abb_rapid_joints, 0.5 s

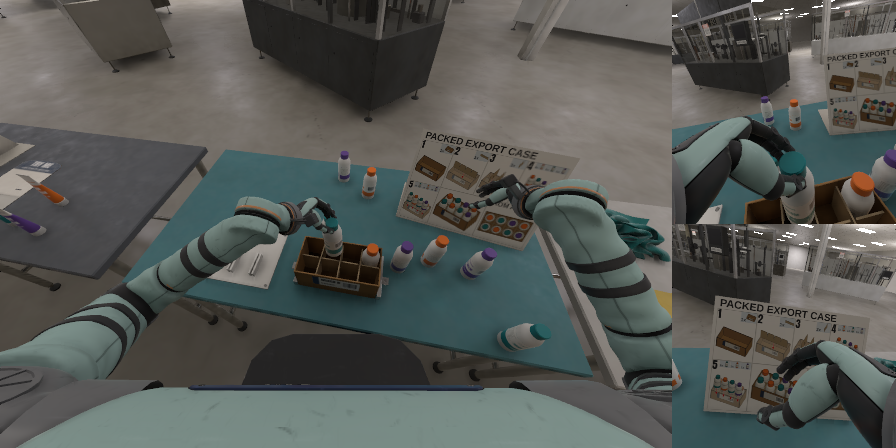R joints 4 50 4 125 60 -89 106, 449 -351 242, 38 43 -82, 75 -66 0, 45, tips 13 11 105, 20 68 105, 6 68 105. L joints 30 33 -41 128 52 -86 106, 393 14 216, -1 -61 -79, -100 1 1, 25, tips 13 -19 105, 21 -57 105, 5 -57 105. Torso joints 407. Base. Head 0 53. Camera 71 -1 651, 59 0 -80, 0 -100 0
T_ROB_R: MoveAbsJ [4.4,50.3,3.9,125.1,60.2,-89.0,105.6], vmax, fine, tool0;
T_ROB_R: g_MoveTo 44.6;
T_ROB_R: Set_thumb [12.9,10.6,104.8];
T_ROB_R: Set_index [20.0,67.6,105.3];
T_ROB_R: Set_middle [5.8,67.9,104.9];
T_ROB_L: MoveAbsJ [30.0,33.2,-41.0,127.7,52.0,-85.8,106.0], vmax, fine, tool0;
T_ROB_L: g_MoveTo 24.8;
T_ROB_L: Set_thumb [12.5,-19.5,104.7];
T_ROB_L: Set_index [20.6,-56.8,105.5];
T_ROB_L: Set_middle [4.9,-56.9,104.9];
Set_torso [407.2];
Set_base [0.0,0.0,0.0];
Set_head [0.1,53.0];

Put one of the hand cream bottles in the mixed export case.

T_ROB_R: g_MoveTo 44.2;
T_ROB_R: Set_thumb [13.0,10.5,104.8];
T_ROB_R: Set_index [20.0,67.0,105.3];
T_ROB_R: Set_middle [5.4,67.1,104.8];
T_ROB_L: MoveAbsJ [28.7,33.0,-41.7,126.5,49.8,-83.4,104.3], vmax, fine, tool0;
T_ROB_L: g_MoveTo 10.1;
T_ROB_L: Set_thumb [15.0,-34.8,100.7];
T_ROB_L: Set_index [19.2,-47.4,102.8];
T_ROB_L: Set_middle [4.9,-51.6,103.3];
Set_base [0.0,0.1,0.0];
